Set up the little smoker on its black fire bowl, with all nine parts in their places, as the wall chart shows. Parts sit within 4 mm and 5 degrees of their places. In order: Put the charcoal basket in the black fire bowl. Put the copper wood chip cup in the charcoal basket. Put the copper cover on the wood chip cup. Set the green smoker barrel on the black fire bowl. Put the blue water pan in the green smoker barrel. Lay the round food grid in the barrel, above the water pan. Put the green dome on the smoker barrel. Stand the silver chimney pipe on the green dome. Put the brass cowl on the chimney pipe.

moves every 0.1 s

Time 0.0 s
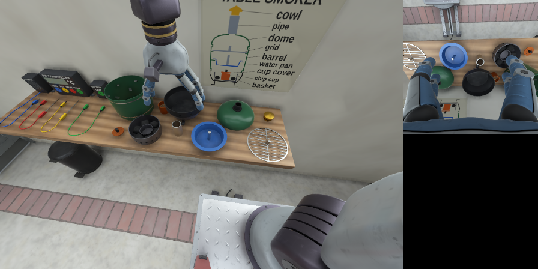C555 R481569328500600500401500512126t518426647i518574647m482574647r482426647e536469262

hold
B500500504
B500500515
B500500531
B500500546
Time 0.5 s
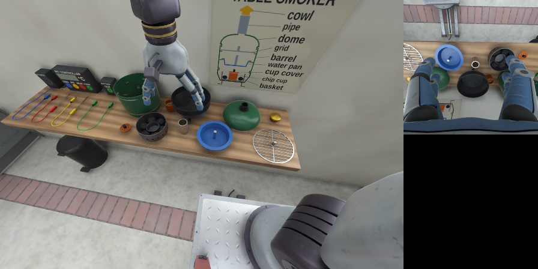C555 R481569328500600500401500512126t518426647i518574647m482574647r482426647e537469262

B500500558
B500500567
B500500573
B500500575
B500500574
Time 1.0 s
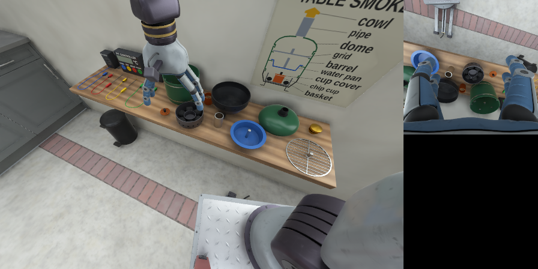C555 R481569328500600501401500512126t518426647i518574647m482574647r482426647e536469262

B500500569
B500500561
B500500550
B500500536
B500500521
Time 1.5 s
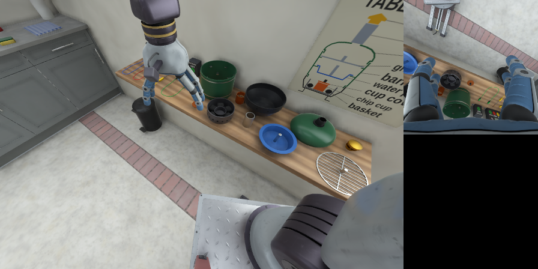C555 R481569328500600501401500512126t518426647i518574647m482574647r482426647e536469262

hold
hold
hold
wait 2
Rt500499499i500502499m500502499r500498499
Rt500492496i500508496m500508496r500492496
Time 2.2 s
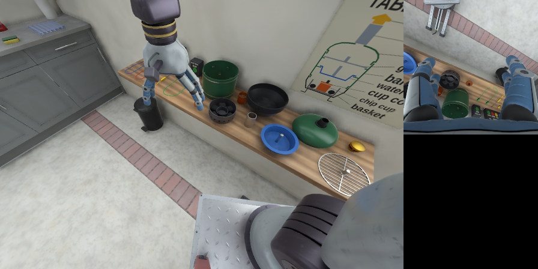C555 R481569328500600500401500512126t518426646i518574647m482574647r482426647e536469262

Rt500482489i500518490m500518490r500482490
Rt500476484i500524485m500524485r500476485
Rt500480484i500521485m500521485r500479485
Rt500489490i500513490m500513490r500487490
Rt500497496
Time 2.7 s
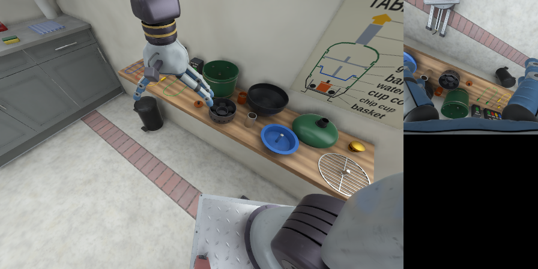C555 R481569328500600500401500512126t518399628i518600630m482600630r482400630e536469262

hold
hold
R503504503t500503503i500496503m500496503r500504503
R507509507500501500500t500507506i500492505m500492505r500508505
R514517515500503500500t500510508i500489507m500489507r500511507
R520523522500505500500i500489507m500489507r500511507
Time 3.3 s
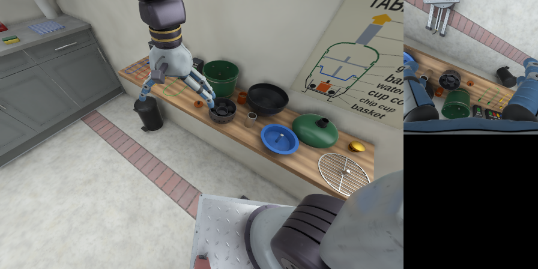C555 R484572331500600500401500514126t518405633i518595633m482595633r482405633e535469264

R525529529500507500500t500506505i500495503m500495503r500505503
R529531532500508500500t500504503i500497502m500497502r500503502
R531531534500509500500t500501501i500494503m500494503r500506503
R532529535501510500500t500506503i500487507m500487507r500513507
R532527537501511499500t500501500i500499500m500499500r500501500
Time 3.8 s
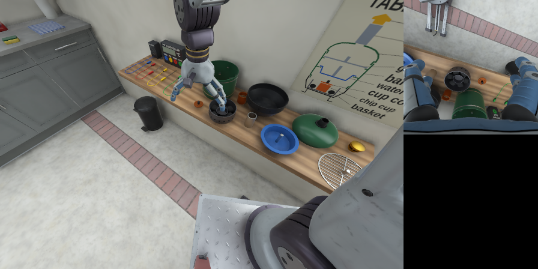C555 R499588347500600500404500529126t518412638i518584640m482584640r482416640e533473278

R532525538500511499500i500504498m500504498r500496498
R532523539500511500500i500506497m500506497r500494497
R533522539501511500500t500499500
R533523539501510500500
R531525538501510500500
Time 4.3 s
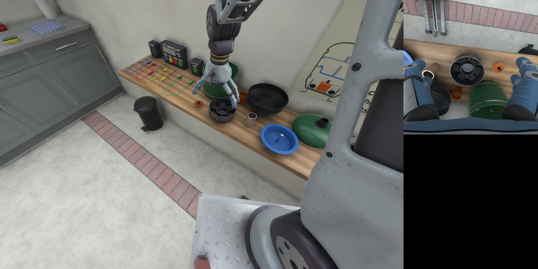C555 R515600368500600500412500547126t518412638i518588638m482588638r482412638e535480297

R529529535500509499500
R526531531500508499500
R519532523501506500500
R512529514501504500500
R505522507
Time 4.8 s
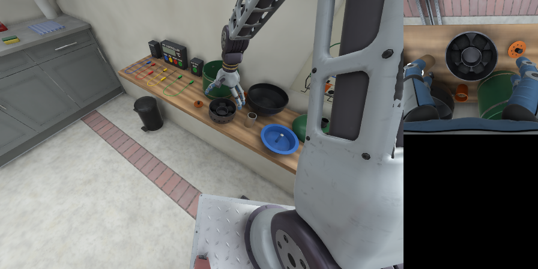C555 R526615382500600500418500558126t518412638i518588638m482588638r482412638e538491313

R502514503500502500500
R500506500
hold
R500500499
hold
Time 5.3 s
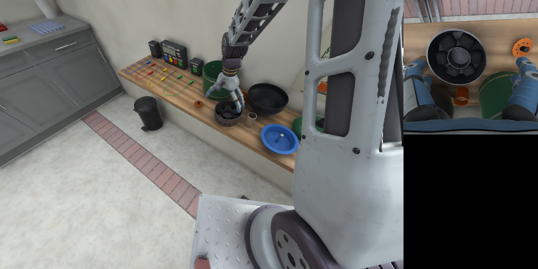C555 R527619383500600500419500559126t518412638i518588638m482588638r482412638e538493315

hold
hold
R502502498
R504505496
R505513495
R504519496
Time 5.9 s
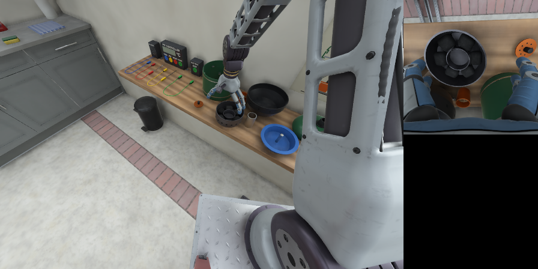C555 R528621381500600500419500559126t518412638i518588638m482588638r482412638e539493316

R502521497
R500518499t500502501i500498501m500498501r500502501
R500513500t500505504i500495504m500495504r500505504
R500508500t500509506i500491506m500491506r500509506
R500508500t500513508i500489507m500489507r500513508
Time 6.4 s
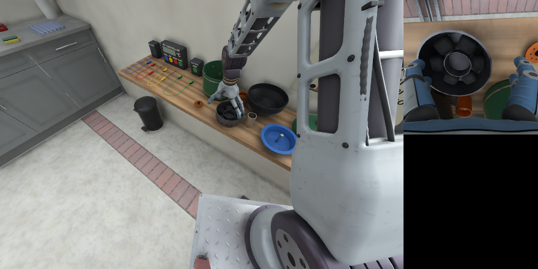C555 R529628381501600499419502559126t518411638i518584641m482584641r482412639e538497320

Rt500515508i500488505m500488505r500516508
Rt500516507i500488503m500488503r500517507
R499507500503499503500t500516507i500496502m500496502r500517507
Ri500498500m500498500
Ri500498500m500498500r500514506
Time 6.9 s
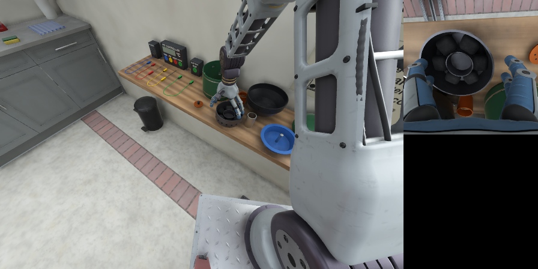C555 R529628381505600497419505559126t519415641i518571647m482571647r482416641e537497320

Rt500515506
Rt500517506
hold
Rt500513506i500498501m500498501r500502501
Rt500514507i500486503m500486503r500513506
Rt500522509i500475504m500475504r500525509
Rt499529510i500469502m500469502r500531508
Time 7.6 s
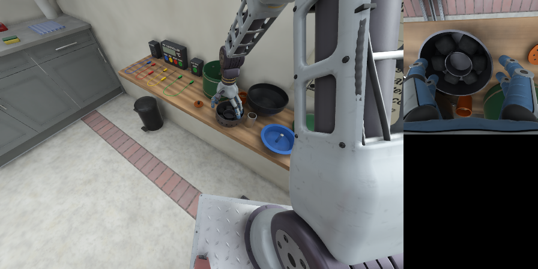C555 R529628381504600497419505559125t519415641i518556649m482556649r482428646e537497320

Rt499533511r500528506
Rt499533509i500482497m500482497r500519503
Rt500497498i500530496m500531496r500485496
Ri500540494m500540494
Ri500533496m500533495
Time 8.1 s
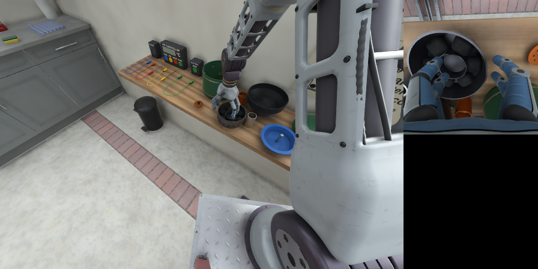C555 R529630381501600499419501559108t518436648i518560649m482560649r482440649e538497320

R500500500500500500500i500510497m500509497
Ri500499500m500498500
Ri500497501m500497501
Rm500498501
hold
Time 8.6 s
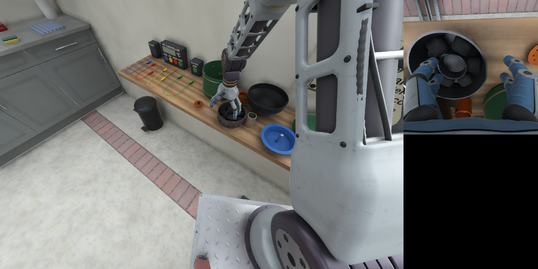C555 R529630381501600499419501559121t518432647i518569646m482569646r482433647e538497320

R500495500
R500488500
R500477500500503500500
R501469500500507500500t500499500i500501500m500501500r500498500
R504467498500513500500t500495500i500505500m500505500r500495500
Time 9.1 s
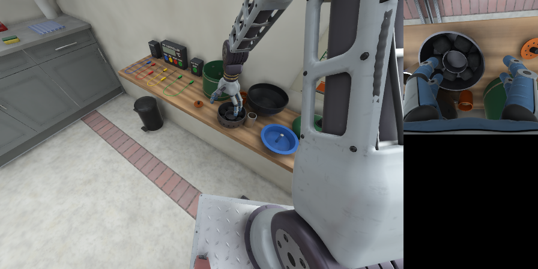C555 R529622380501600500422501562121t518432647i518568646m482569646r482432647e539493316

R507473495500517500500t500492499i500508499m500508499r500492499
R512481491500519500500t500490497i500510497m500510497r500490497
R517489489500520500500t500489494i500510495m500510495r500489495
R517501490500520500500t500490493i500511493m500511493r500489493
R513513492500518501500t500491494i500509494m500509494r500491494
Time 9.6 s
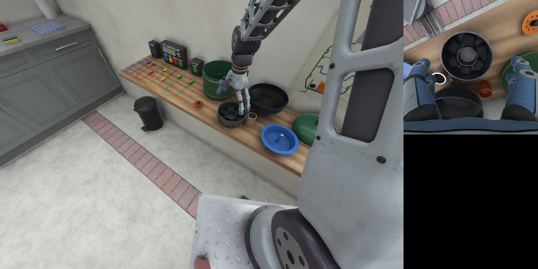C555 R535613376501600500447500585126t518417641i518582642m482582642r482418642e543487309

R507517495500513500500t500495497
R503515498500508500500
R500509499500504500500r500499499
hold
R500500500
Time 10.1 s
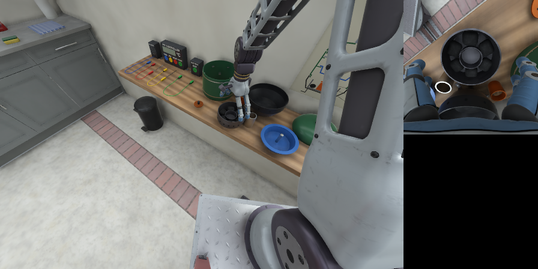C555 R537619375500600500459500591126t518411638i518588638m482588638r482412638e543489311

hold
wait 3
R500503500
R499508500
R499514500
R499519500
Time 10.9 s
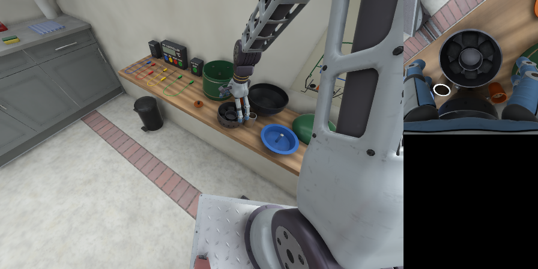C555 R537622375500600500459500591126t518412638i518588638m482588638r482412638e543490313

R500520500
R500517500t500505503i500497502m500497502r500502502
R500511500t500509505i500494504m500494504r500505504
R500507500t500511507i500491506m500491506r500509506
Rt500511505i500489506m500489506r500511506
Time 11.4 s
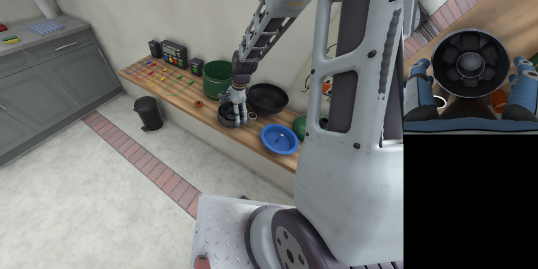C555 R537630375500600500459500591126t518420643i518583641m482583641r482417641e543494317

Rt500510503i500488505m500489505r500511505
Rt500501499i500488503m500488503r500511503
Ri500496502m500495502r500504502
Rt500507503i500487505m500486505r500514505
Rt500517506i500477507m500476507r500527508
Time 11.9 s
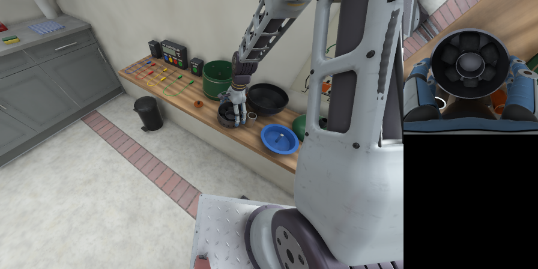C555 R537630375500600500459500591126t518424644i518574646m482575645r482424645e543494317

Rt500518506i500474506m500474507r500530507
Ri500475506
Rm500474506r500528506
R500501500
Rt500517504r500527506
hold
R499497500
R498492501
R497479502500499500500
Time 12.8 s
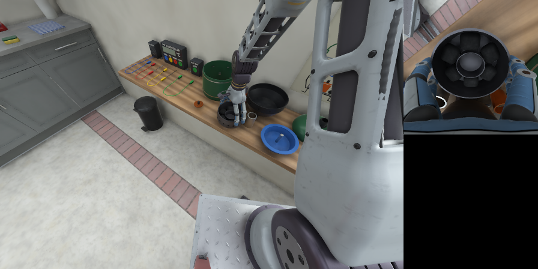C555 R537629375500600500459500591126t519425645i518573646m482574645r482426646e543493317

R498464502500497500500
R500451501500495500500
R502444501500493500500
R504441502500492500500
R506441502500491500500
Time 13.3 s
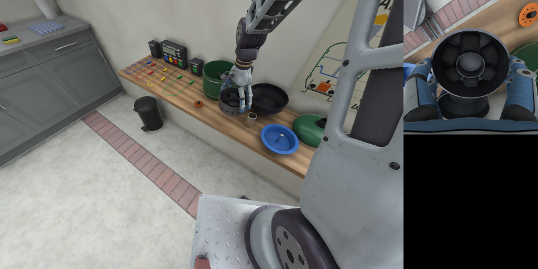C555 R537605376500600500450500587126t519425645i518573646m482574645r482426646e544483304

R510444503500490500500t499518505i500476506
R515448505500490500500
R521461508500491500500
R527477509500492500500
R535493512500492500500
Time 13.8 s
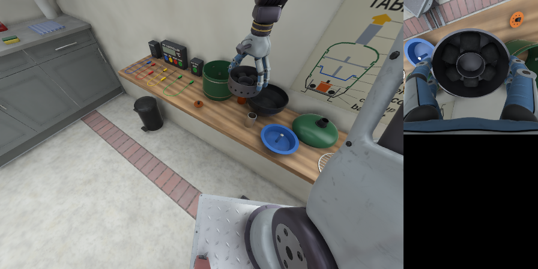C555 R544583378500600500438500578126t518426645i518573646m482574645r482426646e548478295

R545504515500491500500
R552510518500490500500
R554512518500490500500
R550516517500490499500
R544523515500492499500
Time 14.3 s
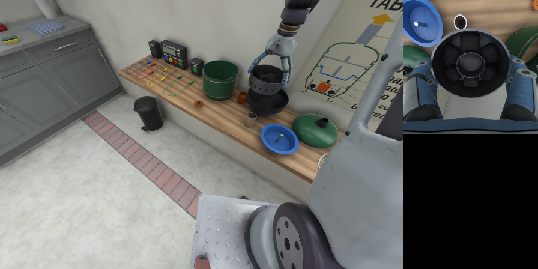C555 R571588387500600500424500565126t518426645i518573646m482574645r482426646e558484305

R533533511500493499500
R520543506501495500500
R509547502501497500500
R503542500t500519505i500477505m500475506
R500531500
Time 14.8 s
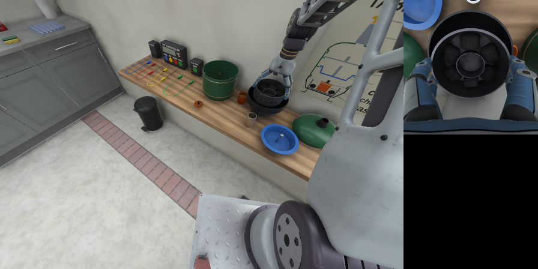C555 R581608391500600500419500559126t518426645i518574646m482574645r482426646e565493315

R499520500
R499510500
R500503500
hold
hold
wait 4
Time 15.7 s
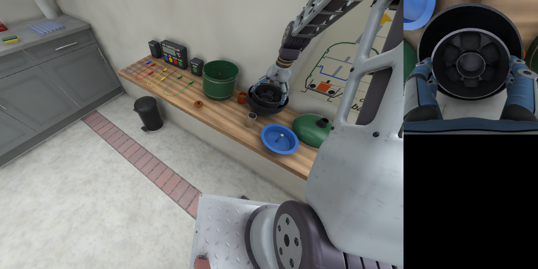C555 R581614391500600500419500559126t519426645i518574645m482575645r482427646e565496318

R500503499
R500507498
R500510498
R500511499
R500510500
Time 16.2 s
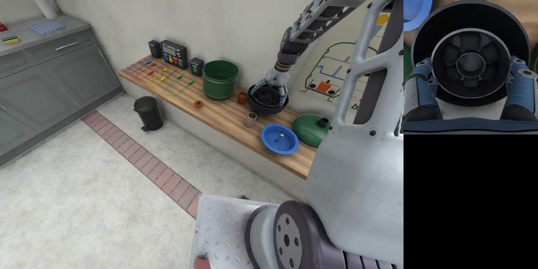C555 R581618390500600500419500559126t519426645i518574645m482575645r482427646e566497319

R500508500
R500504500
R500502500t499520505i501477506m501475506r501526506
R500500500
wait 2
R500501500t500510503i500488504m500487504r500512504
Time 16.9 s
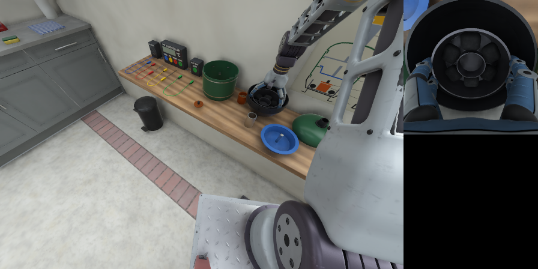C555 R581621390500600500419500559126t518426645i518574645m482575645r482427646e566498320

R500502500t500499500i500499500m500500501r500500501
Ri500501500m500500501r500499500
Rm500500501
Rt500500501i500500501r500501501
Rt500499500m500499500r500500501
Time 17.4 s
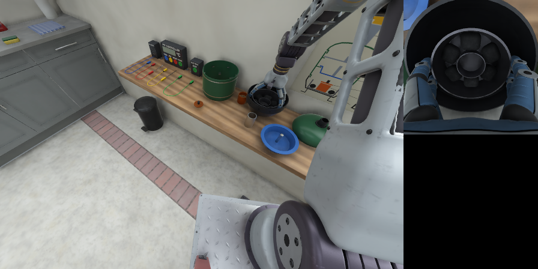C555 R581621390500600500419500559126t519423645i518578645m482579644r482423645e566499321

Rt500496498i500503499m500503498r500497498
Rt500493496i500506497m500505497r500493496
Ri500507496m500505497r500493495
Rt500498498i500503497m500502498r500496497
Rt500501500i500500499r500500499
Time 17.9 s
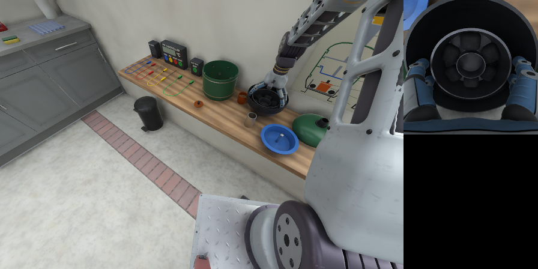C555 R581622390500600500419500559126t519417641i518583641m482583641r482417641e566499321

R500498500m500499500
R500493500r500501501
R500486500
R500475500
R499467500500498500500t500501501i500499501
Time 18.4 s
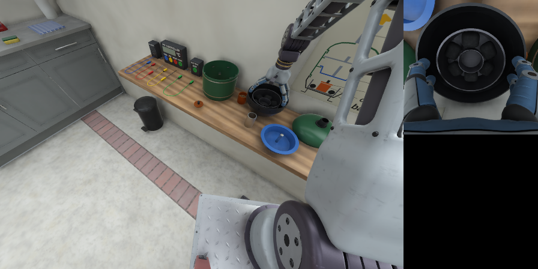C555 R581614390500600500419500559126t519418642i518582641m482582641r482418642e565496318

R499466501500492500500t500504503i500496503m500497503r500504503
R497471502499485500500t500508505i500492505m500493505r500508505
R495477504499482500500t500510504i500490504m500490505r500511504
R492482506500481500500t500510502i500489503m500488503r500512502
R490487508500481500500i500489501m500488501r500511500
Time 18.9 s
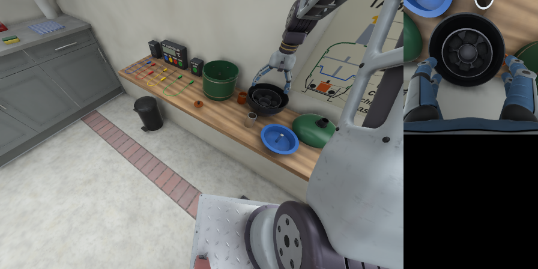C555 R578601392500600500406500534123t519431647i518570647m482570647r482432647e563491313

R488491509500480500500i500490500m500490500r500510500
R487496509500480500500t500502500i500490500m500490500r500510500
R487499509500481500500t500504500i500490500m500490500r500511500
R487501509500481500500t500507500i500489500m500489500r500511500
R487501510500481500500t500509500i500489500m500489500r500511500
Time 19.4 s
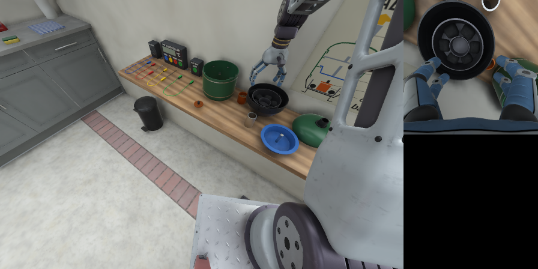C555 R572600397500600500400500499099t519438647i518554647m482554647r482448647e560493315

R488500509500481500500t500510500i500489500m500489500r500511500
R488501509500481500500t500510500i500489500m500489500r500505500
R488501509500481501500t500509500i500495500m500495500r500505500
R487501509500481501500t500509500i500496500m500496500r500504500
R488501509500481500500t500509500
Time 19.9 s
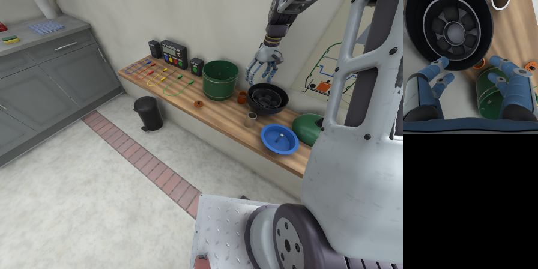C555 R565600402500600499406500465073t519453647i518543647m482543647r482457647e557495319

R487500510501481500500t500501500i500494500m500494500r500505500
R487501510501481500500t500506499i500484498m500484498r500515498
R486502510500481500500t500501500i500500499m500499500r500501500
R486506509500481500500i500503500
R487510509500481500500t500501500i500508501m500508501r500493501
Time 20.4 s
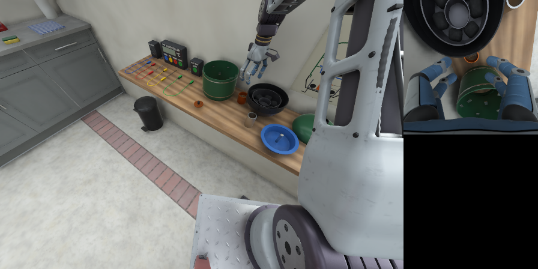C555 R558601407500600500424500435065t519457647i518538646m482538647r482462646e554498322

R490514507500482500500
R493519506500483500500r500498500
R496516503501487500500
R498513502500492500500
R499506500500496500500
